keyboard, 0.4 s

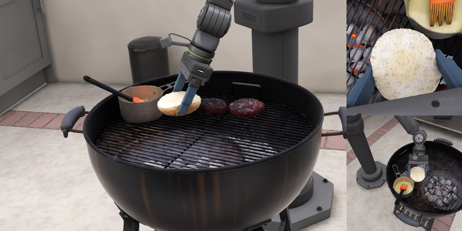R -32 535 1289, -46 88 -9, -19 0 98, 90. Camera 1293, -4 41 91, 100 9 0

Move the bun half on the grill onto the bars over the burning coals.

> a3 r4 s57 q12 j1 x1
